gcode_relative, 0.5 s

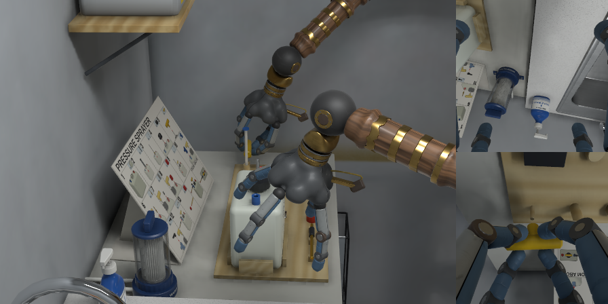R 804 -42 95, 34 16 -93, 29 92 26, 28, tips 0 -21 179, 24 0 178, 0 26 178, -29 1 178. L 403 543 268, 36 4 -93, -91 23 -35, 195, tips 0 110 179, 110 0 179, 0 -110 179, -110 0 179. Base. Camera -191 1672 1084, 47 -76 -45, -86 -52 -3

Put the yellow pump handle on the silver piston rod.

T1 G91 G1 X-3.3 Y5.1 Z101.8 A0.2 B-1.3 C-0.1 S13.2
T1 M100 (thumb) 0.0 -1.7 0.3
T1 M100 (index) 0.4 -0.2 0.4
T1 M100 (middle) -0.9 0.0 0.0
T1 M100 (ring) -0.5 -1.1 1.2
